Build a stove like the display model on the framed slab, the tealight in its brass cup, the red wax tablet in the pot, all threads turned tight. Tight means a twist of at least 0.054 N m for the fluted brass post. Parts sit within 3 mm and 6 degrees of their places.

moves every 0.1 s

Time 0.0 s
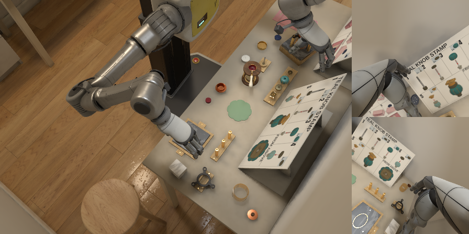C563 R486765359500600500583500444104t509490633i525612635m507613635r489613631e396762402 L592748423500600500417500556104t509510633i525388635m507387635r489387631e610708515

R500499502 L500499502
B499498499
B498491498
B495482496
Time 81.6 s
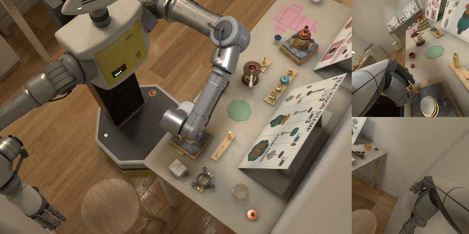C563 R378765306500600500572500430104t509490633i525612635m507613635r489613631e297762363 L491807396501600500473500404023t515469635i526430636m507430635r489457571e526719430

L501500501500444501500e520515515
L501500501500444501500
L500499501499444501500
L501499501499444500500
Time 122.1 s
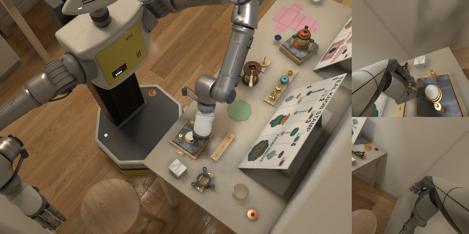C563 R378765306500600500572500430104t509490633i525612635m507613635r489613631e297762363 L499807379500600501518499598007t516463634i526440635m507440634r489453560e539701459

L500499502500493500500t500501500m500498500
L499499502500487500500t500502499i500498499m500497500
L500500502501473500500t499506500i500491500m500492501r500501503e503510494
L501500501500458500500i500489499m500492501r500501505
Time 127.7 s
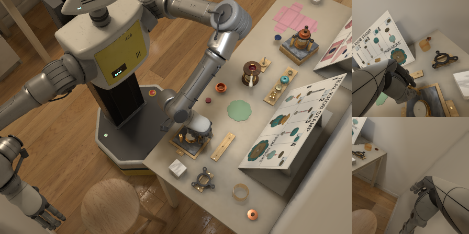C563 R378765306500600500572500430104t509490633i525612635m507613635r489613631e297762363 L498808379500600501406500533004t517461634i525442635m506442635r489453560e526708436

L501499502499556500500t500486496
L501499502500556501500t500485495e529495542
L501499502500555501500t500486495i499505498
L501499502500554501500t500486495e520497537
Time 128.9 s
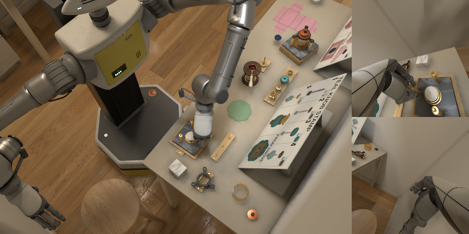C563 R378765306500600500572500430104t509490633i525612635m507613635r489613631e297762363 L498808379499600501503499600011t516464634i525438635m506438635r489453560e537699458

L501500501500457499500i500491500m500491500r500501506
L500498500499448499500t499503500r500501506
L499498500499444499500i500498501r500501506
L499499501500443499500r500502505e472506456
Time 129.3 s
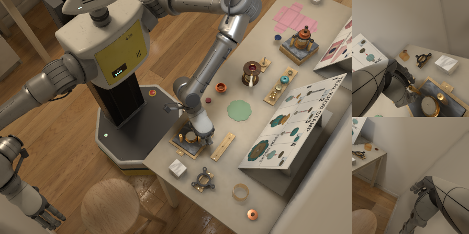C563 R378765306500600500572500430104t509490633i525612635m507613635r489613631e297762363 L499808379498600500433499574023t515469634i525430636m506430635r489455568e534704449

L499500501501443499500
L499499501501444499500r500501502
L499500502501443499500
L499500502501443499500e478518469
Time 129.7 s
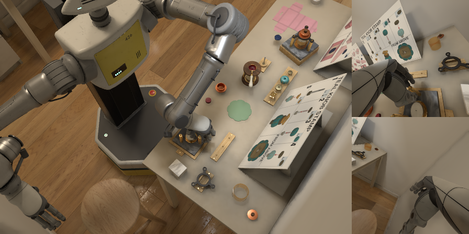C563 R378765306500600500572500430104t509490633i525612635m507613635r489613631e297762363 L499807379499600499400499501023t515469634i525430636m506430635r489457571e523708433

L499500502501444500500
L499500502501444500500
L499500502501443500500
L499500502501443500500
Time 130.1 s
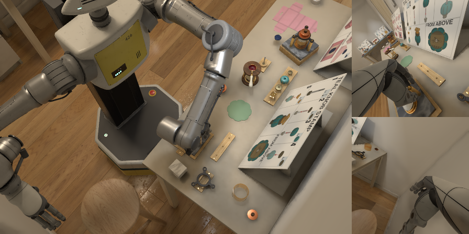C563 R378765306500600500572500430104t509490633i525612635m507613635r489613631e297762363 L499807379501600499431500428023t515469634i525430636m506430635r489457571e519717425

L499500502501443501500
L500500502500444501500e509524500
L500500501500444501500
L500499501500443501500
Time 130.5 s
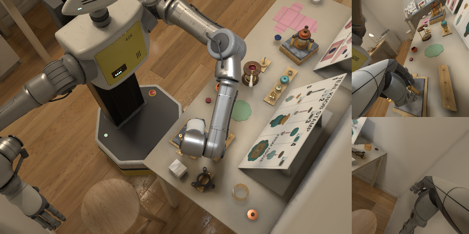C563 R378765306500600500572500430104t509490633i525612635m507613635r489613631e297762363 L499808379501600500506500400023t515469634i525430636m506430635r489457571e523727425

L500499501500443501500
L500500502499443501500
L500500502499443501500i500502499
L500499501499443502500t501496500i500506499m500504500
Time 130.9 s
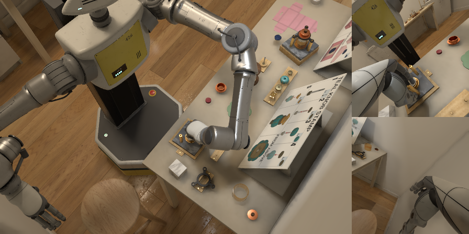C563 R378765306500600500572500430104t509490633i525612635m507613635r489613631e297762363 L499808379502600500570499429023t515469634i525430636m506430635r489457571e534733435

L500498501499443502500i500505500
L500498501499443502500m500504500
L500498501498444501500t500497500i500504500m500504500
L500498501498443501500t500497500i500505500m500504500
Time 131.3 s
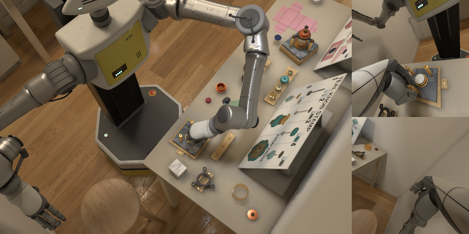C563 R378765306500600500572500430104t509490633i525612635m507613635r489613631e297762363 L499808379502600501599498513012t516464634i525437635m506435635r489457571e546731453

L500498501498444502500t500497500i500505500m500504500
L500498502498462502500t500497500i501500500m500504500
L500498501498484502500t500497500m500504500
L500499500499496501500t500499501i500499500m501500500
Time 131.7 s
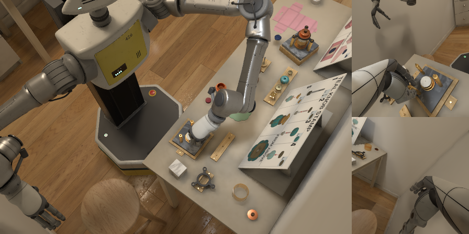C563 R378765306500600500572500430104t509490633i525612635m507613635r489613631e297762363 L498808379500600501584500555007t516462634i526438636m506439636r489457571e550725463

Lt500496499i499504499m500501499
Lt501492497i499506498m500502498r500500497
L500499502500502500500t500494498i499505499
L500499502500519500500t500493498i499506499m500503499r500500497
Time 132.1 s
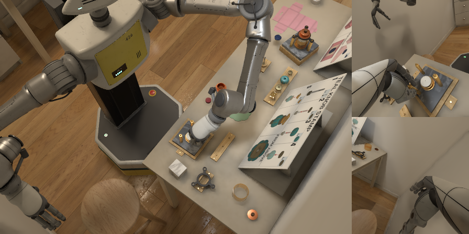C563 R378765306500600500572500430104t509490633i525612635m507613635r489613631e297762363 L499808379500600501584500555005t517461634i526439635m507440634r489456569e550725464

L500499501500540500500t500492497m500504499r500500497
L500499501500552500500t500491497i499507498r500500497
L499500501500556500500t501490496m500505498r500500497e479514454
L499500501500557500500t501489496i498507497r500499497
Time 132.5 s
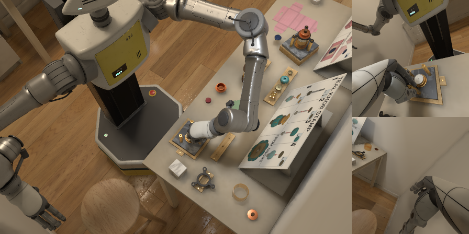C563 R378765306500600500572500430104t509490633i525612635m507613635r489613631e297762363 L499808379500600499598500479003t517460634i526441636m507441635r489456565e546733451

L499499501500557499500t501487496i498507497m500506497r500499497
L500499502501556499500t501487496r500499497
L500499502501556498500t501487496r500499498
L500499502500556498500t501487496r500499498
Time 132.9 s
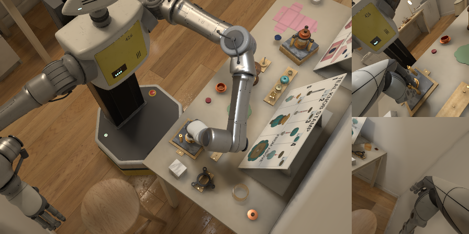C563 R378765305500600500572500430104t509490633i525612635m507613635r489613631e297762363 L498808379499600499552500414003t517460634i526441635m507441634r489455561e533734434

L500499502500556498500t501487496m499505498r500499499
L501499502501556498500t501487496r500499499e471482477
L501499502501557498500t501487496
L501499502500557499500t501487496
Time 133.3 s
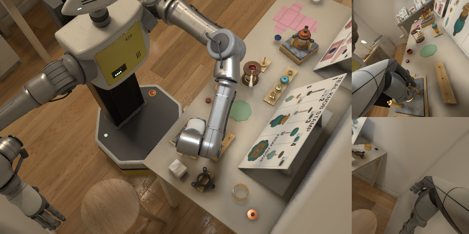C563 R378765306500600500572500430104t509490633i525612635m507613635r489613631e297762363 L498808379499600499482499402003t517461634i526442635m506442634r489454560e523727425

L501499502500556499500t501487495
L501499502500556499500t501487495
L501499502500556499500t501487496
L501499502500556499500t501486496
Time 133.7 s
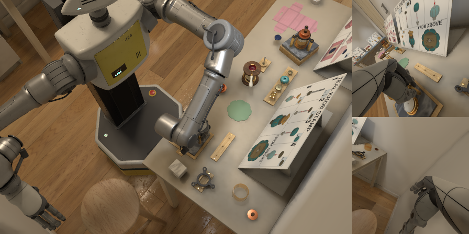C563 R378765306500600500572500430104t509490633i525612635m507613635r489613631e297762363 L498808379499600500416499446003t517461634i526442635m506442634r489454560e520718426

L501499502499556500500t500486496e506476516
L501499501499556500500t500487495
L501499501500555500500t500487495
L501499501500555500500t500487495
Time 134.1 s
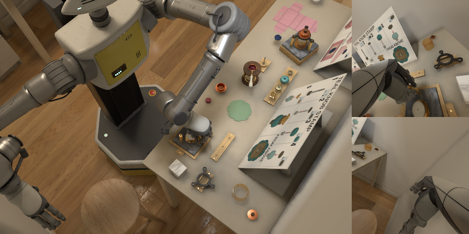C563 R378765306500600500572500430104t509490633i525612635m507613635r489613631e298762363 L498808379500600501406499535003t517461634i526442635m506442634r489454560e525709435

L501499501499556500500t500486496e526489537
L501499502499556501500t500486496
L501499502499556501500t500487496
L501499502499554501500t500486495e523497539
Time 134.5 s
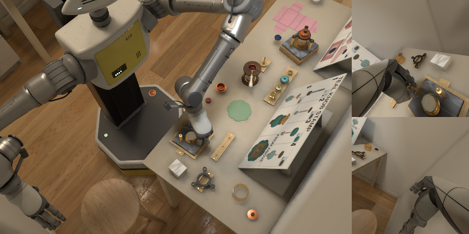C563 R378765306500600500572500430104t509490633i525612635m507613635r489613631e298762363 L498808379501600501462499592002t517460634i526442635m506442634r489454560e537706451

L501500502500552502500t500487496
L501500501500544502500t500494498i499503499m500502499e500485515
L501499501499531502500t500501500i500501500m500501500
L501499500498516501500t500502501i500501500m500499500e497494501
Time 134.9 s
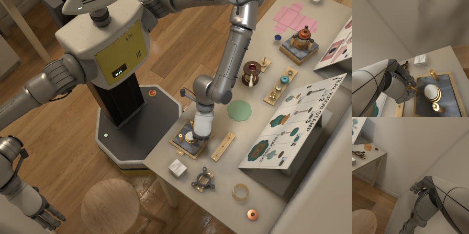C563 R378765306500600500572500430104t509490633i525612635m507613635r489613631e297762363 L498808379501600501517498599004t517461634i527441636m506441635r489454560e538701458

L501499500498503501500t500502500i500500499
L500499501499494502500t500501500e494494495
L500499501500489501500t500501500i499499500m500498500
L499500502501477500500t499505500i500494500m500493500r500501501e503509496
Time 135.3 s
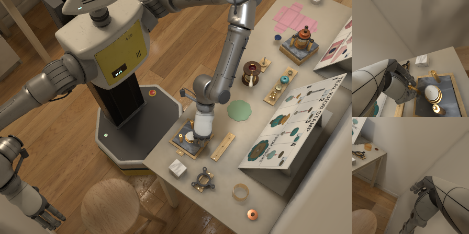C563 R378765306500600500572500430104t509490633i525612635m507613635r489613631e297762363 L499808379500600501507499600008t516463634i526439635m506440634r489454560e536699457

L499500502501461500500t499507500i500489500m500490501r500502505
L501498500499450500500t499505500i499490500r500503507
L500498499499446499500i499495500m501496501r500502507e482507464
L499499500500444499500i499500500r500501506
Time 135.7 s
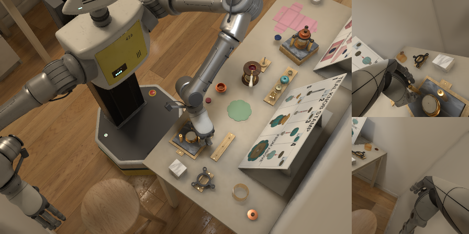C563 R378765306500600500572500430104t509490633i525612635m507613635r489613631e297762363 L499808379498600500440499580023t515469634i526429635m507431635r489457568e535704450

L499499501500443498500r500500504
L499499502501443498500e469509457
L499500502501443499500
L499500502501443500500
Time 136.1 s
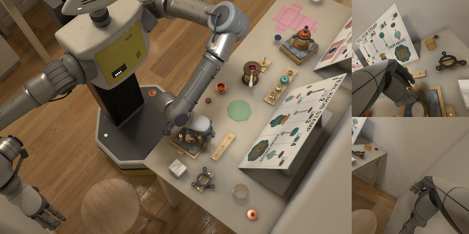C563 R378765306500600500572500430104t509490633i525612635m507613635r489613631e298762363 L499808379499600499400499510023t515469634i525430635m507431635r489457571e524708434

L499500502501444500500
L499500502501444500500
L499500502501443500500e491524482
L499500501501443500500
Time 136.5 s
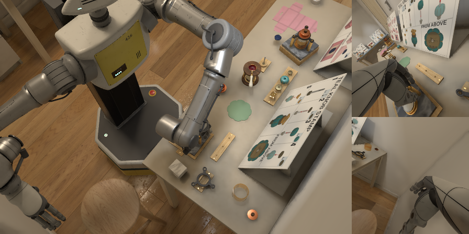C563 R378765306500600500572500430104t509490633i525612635m507613635r489613631e297762363 L499808379500600499419499441023t515469634i525430635m507431635r489457571e519717426

L499500501501444500500
L500500502500444501500
L500500502500443501500
L500500502500443501500
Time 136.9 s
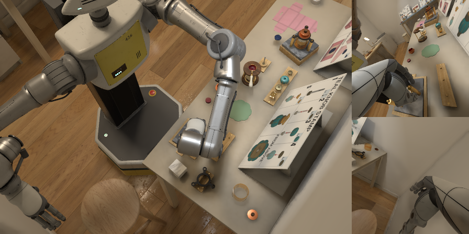C563 R378765306500600500572500430104t509490633i525612635m507613635r489613631e297762363 L499808379501600499488500401023t515469634i525430635m507431635r489457571e523727425

L500499501500443501500e521517515
L500499501499443501500
L500499501499443501500
L500499502499443502500t501497500i500502500m500503500
